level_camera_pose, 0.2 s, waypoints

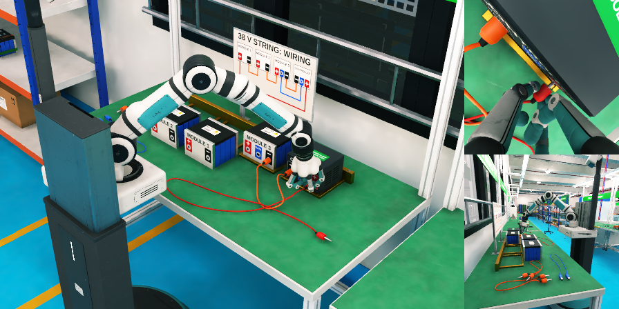R 282 1339 1861, 19 96 19, 66 2 -75, 15, tips 0 -17 151, -20 7 93, 7 13 143, -8 13 144, -26 -8 108. Base. Camera 1394, 0 54 84, 100 -1 0
R571835715519596519566502425015t500500500i500500500m500500500r500500500l500500500 B500500500

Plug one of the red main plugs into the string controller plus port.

R571835716518596519566502425041t500481499i500499500m508509499r492510500l499500500
